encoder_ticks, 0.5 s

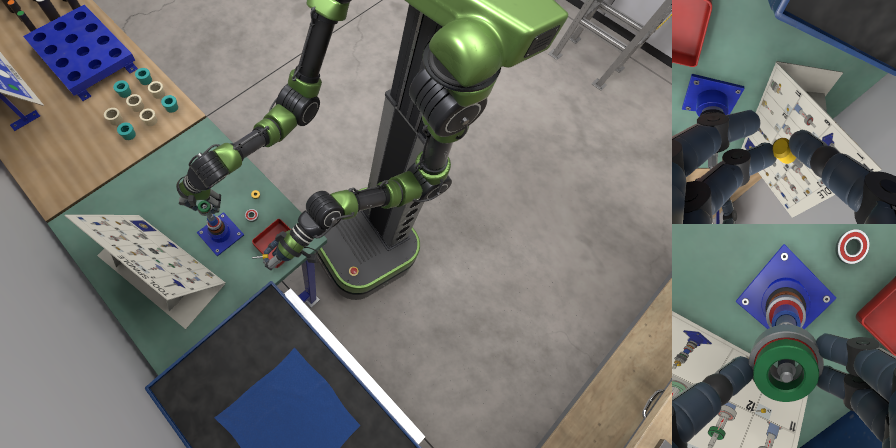R joints -20 20 86 -30 -78 -132, 620 -87 1066, 1 0 -100, -87 49 -1, 38, tips 0 -28 145, 12 28 147, -12 27 146. L joints -4 -14 126 -18 -52 -126, 525 182 1131, 51 -27 -82, 75 61 26, 12, tips 0 12 146, 12 -24 147, -12 -11 147. Torso joints 832. Base. Camera 592 595 2257, -23 -33 -92, -86 51 3
1826,2274,3024,1708,1162,548,38,0,-28,145,12,28,147,-12,27,146,1999,1888,3485,1841,1458,618,12,0,12,146,12,-24,147,-12,-11,147,832,0,0,2048

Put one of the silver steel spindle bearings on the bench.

1865,2192,3188,1734,1105,473,23,0,-16,142,12,18,144,-12,19,144,1999,1888,3485,1841,1458,618,0,0,4,143,12,-24,147,-12,1,143,832,0,0,2048
